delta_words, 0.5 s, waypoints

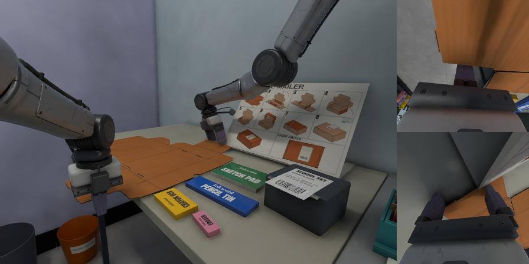R 82 234 849, 29 95 -10, 36 -20 -91, 84. L -219 270 405, 0 100 0, 79 0 61, 0. Base. Camera 260, 0 23 97, 100 -1 0

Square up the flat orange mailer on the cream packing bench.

R right 1 down 19 away 2 tipaway 1 ccw 9 tipleft 4 close 9 L left 6 up 1 away 7 tipaway 0 B500500500
